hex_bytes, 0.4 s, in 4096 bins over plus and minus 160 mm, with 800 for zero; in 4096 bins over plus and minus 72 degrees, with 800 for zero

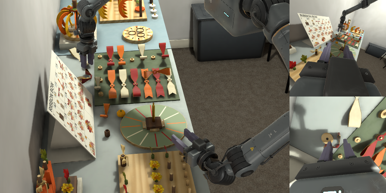R -301 1190 1856, -9 100 -1, 61 6 79, 36. L 105 1038 1151, -56 0 83, 83 0 56, 43. Base. Camera 1255, -1 60 80, 100 2 0

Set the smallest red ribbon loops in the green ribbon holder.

87E8288167F780A8B49DF8008008008008008008AD800800800
